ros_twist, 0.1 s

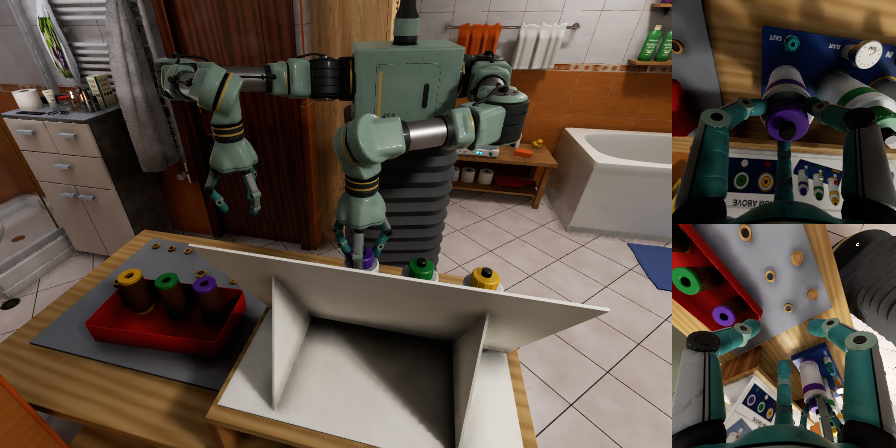R 383 -400 249, 0 0 -100, -26 97 0, 62, tips 0 -39 147, 34 19 147, -33 19 147. L 500 -146 190, 0 0 -100, -36 93 0, 47, tips 0 34 147, 26 -15 147, -27 -15 147. Base. Camera 1042 -192 626, -83 0 -55, 1 100 -2

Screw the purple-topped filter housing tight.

right_twist: {linear: {x: 0.000, y: 0.000, z: 0.000}, angular: {x: 0.00, y: 0.00, z: 0.00}}
right_gripper: {position: 0.061}
right_thumb: {thumb_x: 0.000, thumb_y: 0.000, thumb_z: 0.000}
right_index: {index_x: 0.000, index_y: 0.000, index_z: 0.000}
right_middle: {middle_x: 0.000, middle_y: 0.000, middle_z: 0.000}
left_twist: {linear: {x: 0.000, y: 0.000, z: 0.000}, angular: {x: 0.01, y: 0.00, z: -1.50}}
left_gripper: {position: 0.024}
left_thumb: {thumb_x: 0.000, thumb_y: -0.121, thumb_z: -0.045}
left_index: {index_x: -0.115, index_y: 0.066, index_z: -0.064}
left_middle: {middle_x: 0.118, middle_y: 0.067, middle_z: -0.067}
cmd_vel: {linear: {x: 0.000, y: 0.000}, angular: {z: 0.00}}
